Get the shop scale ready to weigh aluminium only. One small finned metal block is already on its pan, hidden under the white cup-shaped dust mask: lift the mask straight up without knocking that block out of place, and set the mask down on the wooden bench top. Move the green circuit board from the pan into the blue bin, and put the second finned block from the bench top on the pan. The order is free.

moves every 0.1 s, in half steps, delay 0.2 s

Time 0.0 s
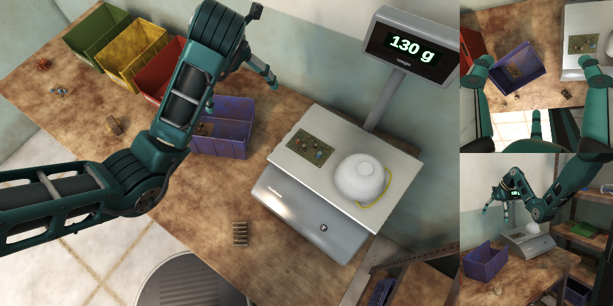C562 R486621359509598515526512404148t500416653i573542653m427542653e446602294

hold
R508502497498502498500t500506500i495497500m505497500
R521506492493506493500t500512500i490494500m510494500
R537512486489512487500t500511500i490494500m510494500
R550518480484516482500t500508500i491495500m509495500
R558522475481518478500t500506500i491495500m509495500
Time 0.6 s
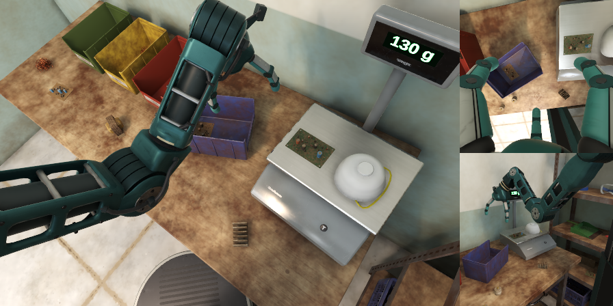C562 R489622357513599511523508403133t500425653i565537653m435537653e446601294

R562522475481520476500t500505500i491495500m509495500
R564522475481520476500t500506500i491495500m509495500
R564522475479520476500t500507500i491495500m509495500
R562522475479520476500t500508500i490494500m510494500
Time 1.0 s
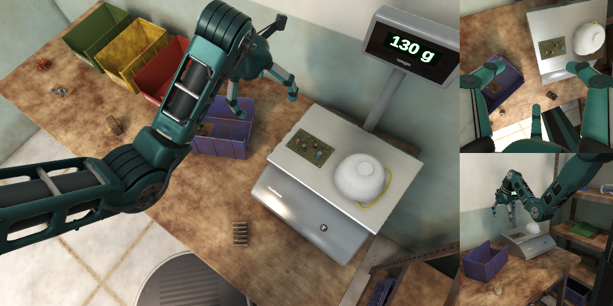C562 R503627351529596495509492401111t500433653i554531653m446531653e446601295

R564522475481520476500t500508500i496498500m504498500
R564524475481520476500t500508500i496498500m504498500
R564524475481520476500t500508500
R558522477481518478500t500499499i495497499m505497499
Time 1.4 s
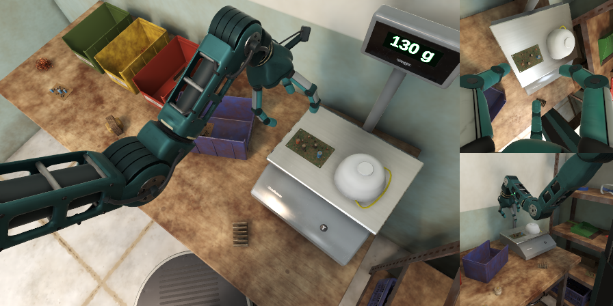C562 R517632345542587475491477403091t500443653i545526653m455526653e448598297

R550518480484516482500t500509499i483490497m517490497
R541514485488512485500t500501500i499499500m501499500
R527510491493508489500t500510499i494497499m506497499
R515506494497504492500t500499500i508505501m492505501
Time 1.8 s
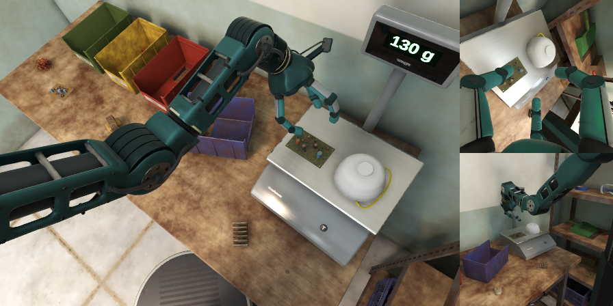C562 R529636340549576458474467409070t500451652i535520651m465520651e451594300

hold
R500500498500500500500
hold
hold
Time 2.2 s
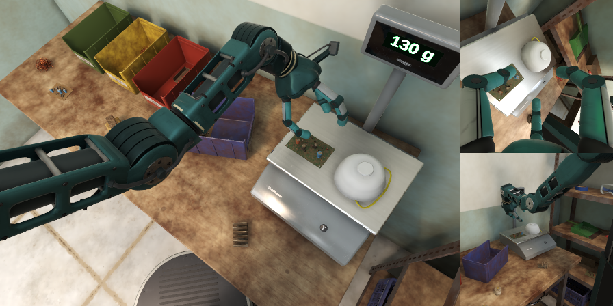C562 R533637339552573455470466411079t500451652i541524652m459524652e452592301

R500504502
R500518500e500516502
R500534500e500534500
R498548500e500544500
R500550502e500542500
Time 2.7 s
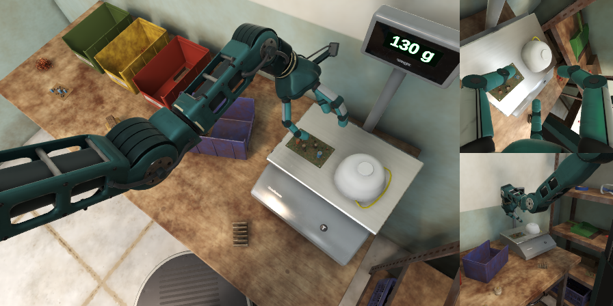C562 R533638339551573455471466411081t500451652i542524652m458524652e452593302

R500546500e500542500
R500538500e500540500
R500536498e500540500
R500536500e500540500
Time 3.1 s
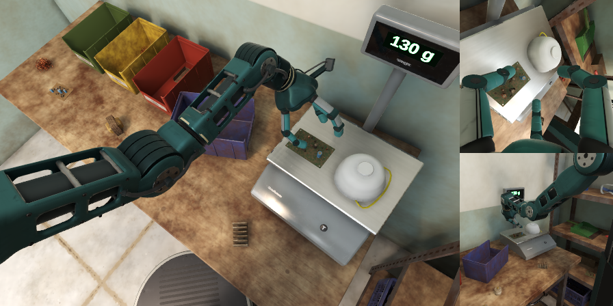C562 R532649339551573455471466411081t500451652i542524652m458524652e452603301

R500528500e500540500
R498512500e500524502
hold
R500500500
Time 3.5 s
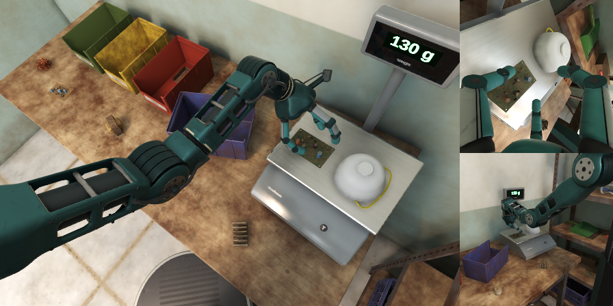C562 R532656339551573455471466411081t500451652i542524652m458524652e452611301

hold
hold
R498520500
R498538502500502500500
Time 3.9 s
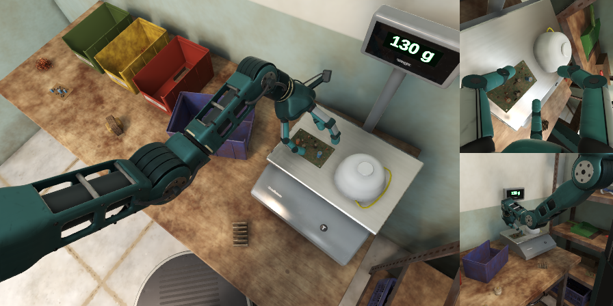C562 R532657339551573455471466411081t500451652i542524652m458524652e452612302

R498542502
R500536502
R500532500
R500522500
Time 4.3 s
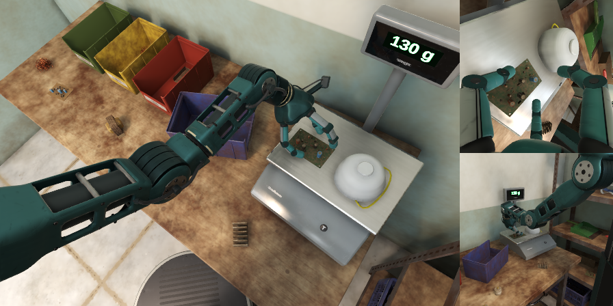C562 R532663339551573454470466411081t500451652i542524652m458524652e452612302

R498514498
hold
Rt500506500i495497500m504497500
Rt500511500i490494500m509495500
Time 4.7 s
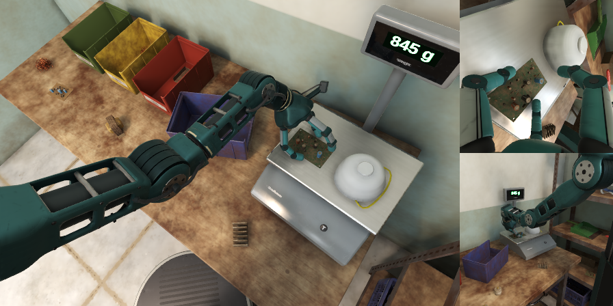C562 R532666339551573455470466411080t500452652i542524652m458524652e452611302

Rt500512500i490494500m510494500
Rt500511501i490494500m502499501
Rt500502499i498499499m503498499
Rt500506498i495497498m509495498
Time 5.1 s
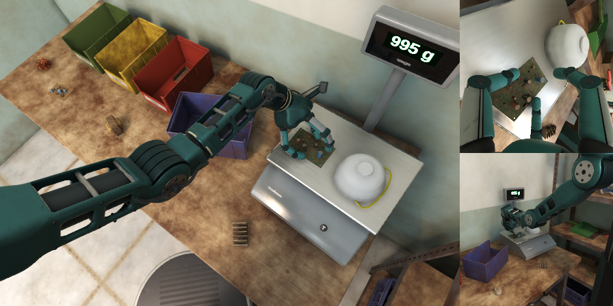C562 R532667340551573455470466411066t500459652i534520653m463521652e452611302

Rt500511496i491495496m515491496
hold
hold
Ri499499500
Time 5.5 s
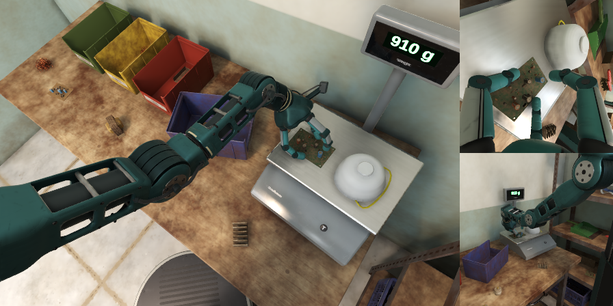C562 R532667339551573455470467411060t500459652i527516650m463521652e452611302

hold
hold
R500490498
R496472498498498500500
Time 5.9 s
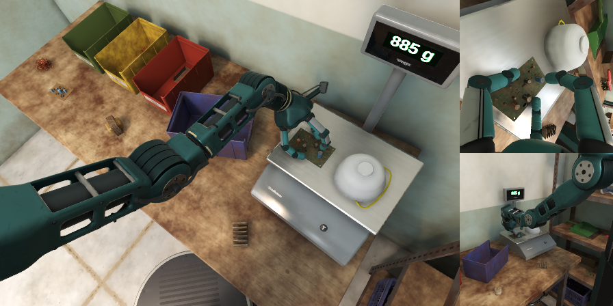C562 R532667339551573455470466411056t500459652i522513649m463521652e452611302

R473462513500492500500
R441468529500484500500
R418480539498480498500
R404490545498476500500
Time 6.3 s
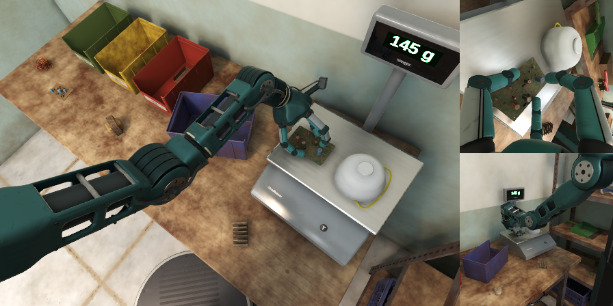C562 R530662340552573456472466410056t500459652i523513649m463521652e450614301

R401496549500474500500
R403498549500476500500
R403498549500476500500
R403496549500474500500
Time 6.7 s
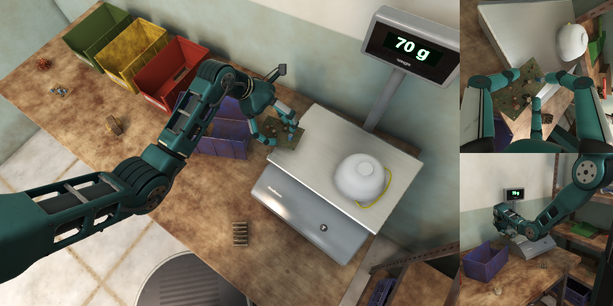C562 R511659350559573466489466407056t500459652i523513649m463521652e438622300

R403496547498474500500
R407498547498476500500
R426518536500482502500
R450536524500488502500
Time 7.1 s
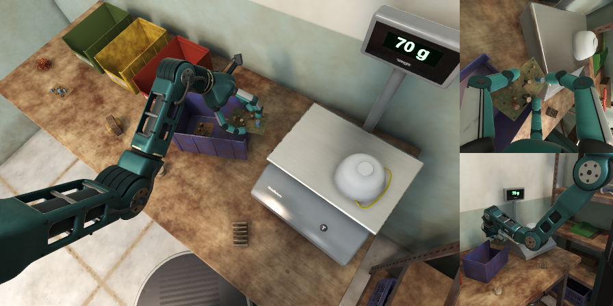C562 R489659361565573478507466406056t500459652i523513649m463521652e427626299

R477538511500494500500
R494530505
R500518500
R500508500
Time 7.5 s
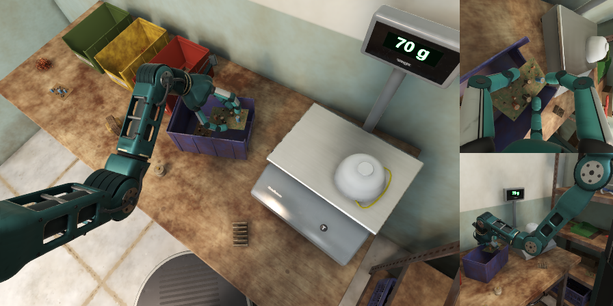C562 R478664367567573484516465408056t500459652i523513649m463521652e422628298

hold
hold
hold
R498516500
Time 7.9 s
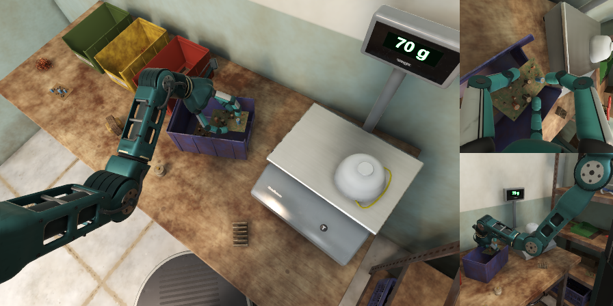C562 R478667367567573485516466408056t500459652i523513649m463521652e421628298

R494534501
R494550499
R496560500
R498566500
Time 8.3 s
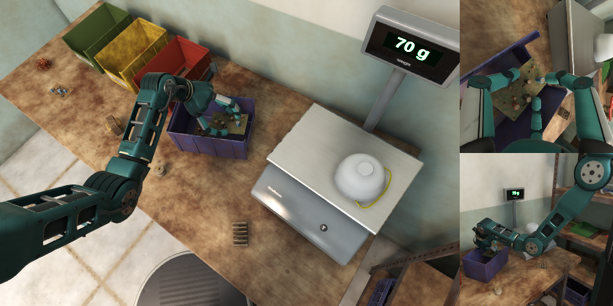C562 R477672368567573485516466407056t500459652i523513649m463521652e421629298

R498566500
R500556500
R500544500500500502500
R500532500
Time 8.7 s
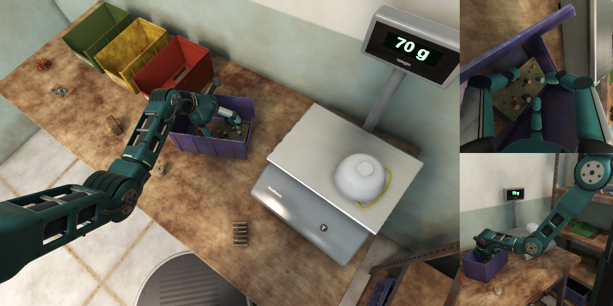C562 R477686367567573484516465408056t500459652i523513649m463521652e421628298

R500524500
R500514498t500508498i504502501m511494497
Rt500501500i510506503m504498500
R498506498500500500500t500497500i515508503m499500500
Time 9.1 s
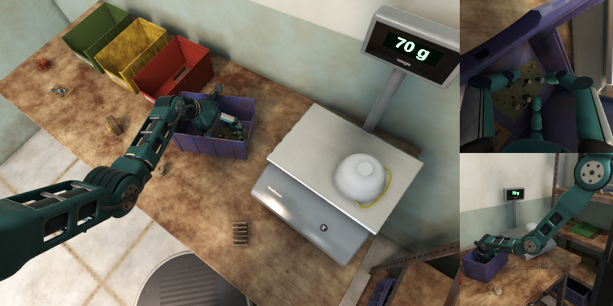C562 R477692368567573484516465407056t500460652i523513649m463521652e422627300

Rt500496500i512507502m498501500
hold
Rt500496501
Rt500495501m497502501
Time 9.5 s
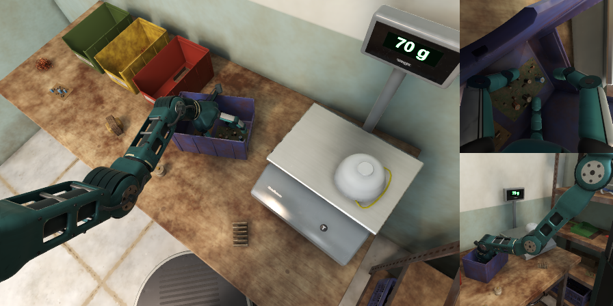C562 R477692368567573485516466407068t500458652i537521652m463521652e422627300

hold
Rt500494501
R500506498t500494501
Rt500494501m496502501
Rt500494501
R500504498t500494501
R500488498t500494501
R500466498t500494501
R500436500t500499500m500500499
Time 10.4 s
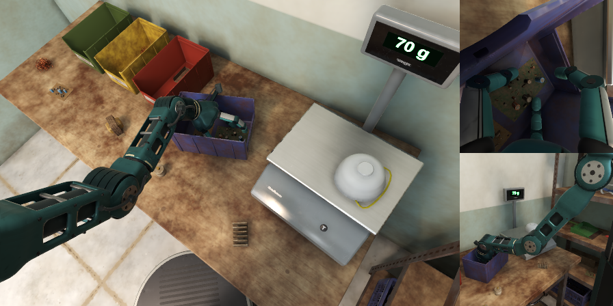C562 R477692368567573485516466407071t500456652i538522652m462522653e422627299

R500414498t500499499i504503500m497501499
R500400498t500494499i509505500m493504499
R500394498t500488500i513508500m488507500
R506394497500498498500t500485500i515509500m486508500
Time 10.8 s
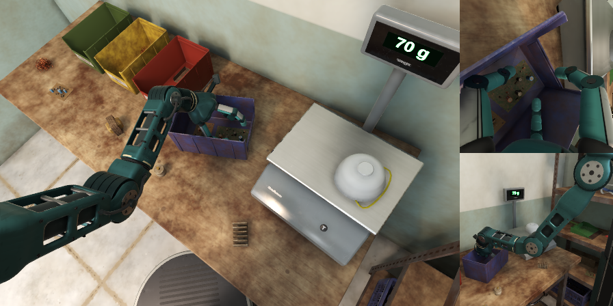C562 R477679368567573485516466407077t500451653i539522652m460523652e421629297

R517400492498496498500t500483500i516509500m485509500
R545422473498494498500t500482500i516509500m485509500
R572448456500494498500t500482500i516509500m484509500
R586474444500492498500t500490500i512507499m488507499
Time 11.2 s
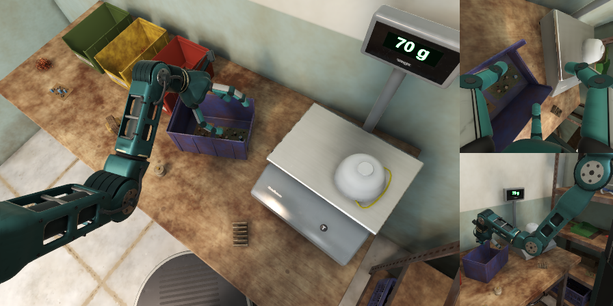C562 R478657367567573486518466408114t500434653i556532653m444532653e422628298

R590490442498492498500t500494500m494504500
R590498442498494498500t500496499i502501500m498501500
R592498443500494498500t500498499
R592496443500492498500t500501500
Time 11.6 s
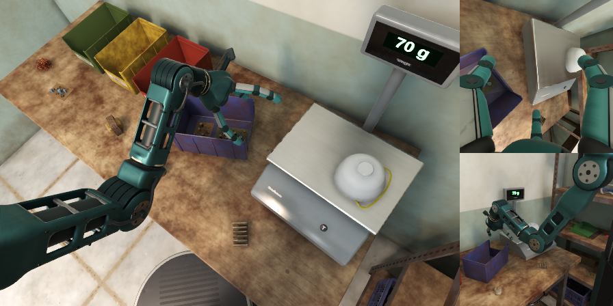C562 R495650356569572490523465409148t500417653i573542652m427542652e429629293

R590496444500492498500t500501500
R590498442500492498500
R592498441500492498500
R592496443500492498500
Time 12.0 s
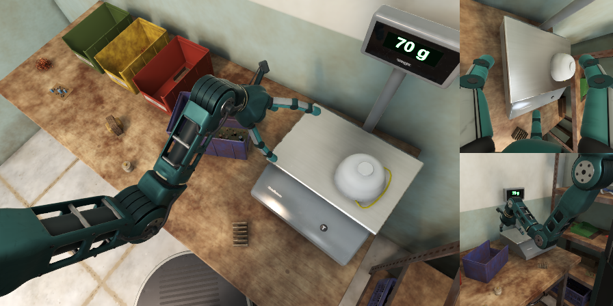C562 R515649343570571494528465411148t500416652i573542652m427542652e438628288

R590496444500492498500
R590496442500492498500
R588496444500492498500
R579496449500494498500
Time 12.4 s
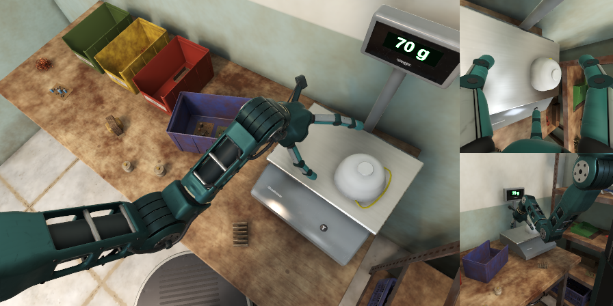C562 R536648331571570498533464413148t500416652i573542652m427542652e449625283

R568496456500494500500
R547498471
R530498481
R513500490500498498500
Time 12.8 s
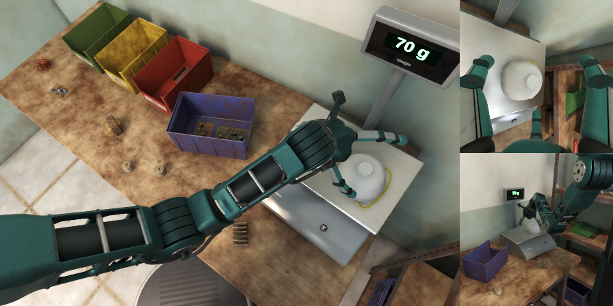C562 R553648320572570502537464415148t500416652i573542652m427542652e460619278

R506498497
hold
hold
hold
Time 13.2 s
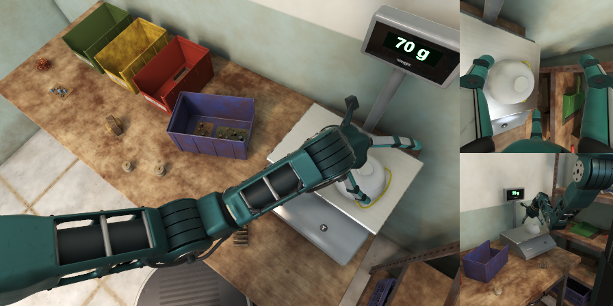C562 R557648317572569503539464415148t500416652i573542652m427542652e463617277

R500520502
R500542504
R500554504
R498556502t500503500i497498500m503499500
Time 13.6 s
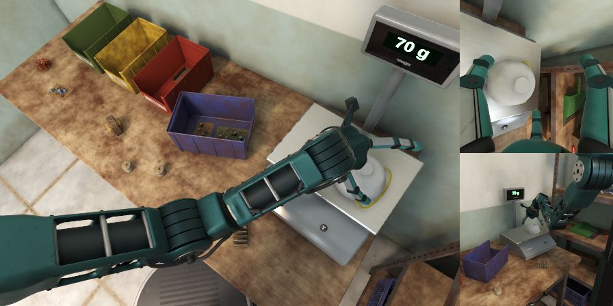C562 R558650317572569503538464415148t500416652i573542652m427542652e463617277

R498546500t500503501i496498501m504498501
R500532498t500507502i492495503m508495503
R500516500t500501500i500500499m501500500
Rt500503501i497498501m504498501
